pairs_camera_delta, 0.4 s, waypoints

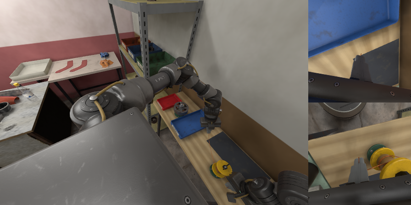R 368 410 506, 0 54 84, -45 -75 48, 0. L 374 198 706, 23 77 59, 96 -7 -28, 0. Base. Camera 1532, 0 -68 -73

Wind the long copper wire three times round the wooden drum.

R: position x=+2 y=+3 z=-1 rotation rx=-0.2 ry=+0.3 rz=+0.2 | L: position x=+0 y=+0 z=+1 rotation rx=+0.4 ry=-0.1 rz=-0.1 grip=+1
